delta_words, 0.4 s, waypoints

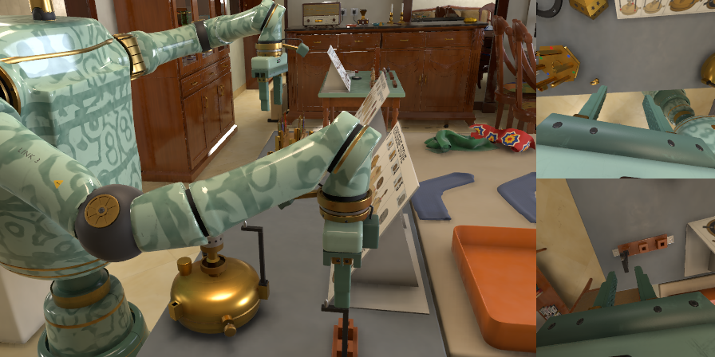R 89 386 520, 1 100 -1, 19 0 98, 32. L -1 255 1141, 0 100 0, -46 0 -89, 62. Base. Camera 571, -2 38 93, 100 4 0

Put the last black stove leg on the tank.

R right 1 down 54 away 1 tipaway 0 L right 0
